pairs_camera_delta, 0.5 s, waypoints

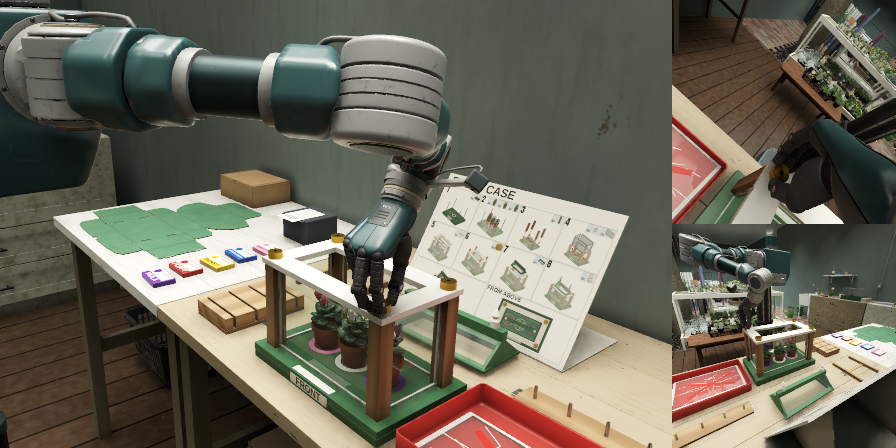R 65 107 822, 0 96 29, -66 22 -72, 17, tips 17 29 124, 24 60 125, 6 62 125, -10 41 56, -22 41 51. Base. Camera 565, 1 -95 -30

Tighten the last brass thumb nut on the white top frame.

position x=-2 y=+0 z=+2 rotation rx=+0.5 ry=+62.8 rz=+20.0 grip=-15 thumb thumb_x=-1 thumb_y=+8 thumb_z=-2 index index_x=-1 index_y=-5 index_z=-1 middle middle_x=+0 middle_y=-5 middle_z=-1 ring ring_x=+0 ring_y=+2 ring_z=-1 little little_x=+0 little_y=+1 little_z=+0 | base forward=+0 left=+0 turn_left=+0.0
